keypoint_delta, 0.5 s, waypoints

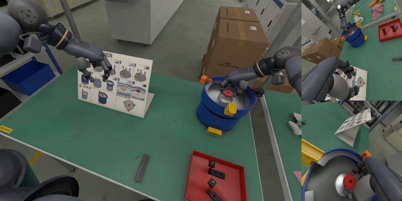R 347 439 443, 0 100 0, -89 0 45, 21, tips 16 22 124, 15 70 125, 6 45 62, -10 43 56, -22 42 51. L -182 305 381, 0 100 0, -97 0 -26, 25, tips 15 -27 124, 23 -67 125, 6 -67 125, -10 -41 66, -22 -39 60. Base. Head 20 48. Camera 1438, 0 74 67, 100 0 0

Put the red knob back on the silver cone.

R501502500480501500516501500t501517496i502483496m500500500r500499500l501499500 L500501500496499500504499502t500501500l500500499 B500500500
